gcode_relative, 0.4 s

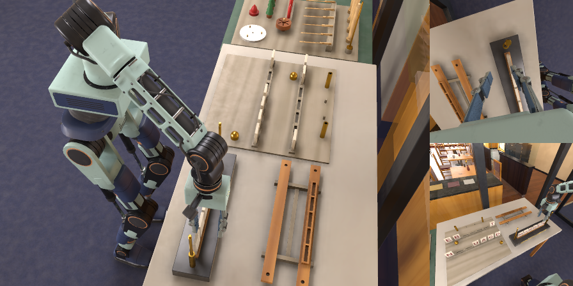R 428 -397 131, 1 -7 -100, -100 -1 -1, 52. Base. Camera 565 -934 1145, -14 62 -77, 98 22 0

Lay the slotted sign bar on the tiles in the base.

G91 G1 X79.3 Y40.2 Z-3.9 A-8.4 B0.1 C-0.7 S52.1
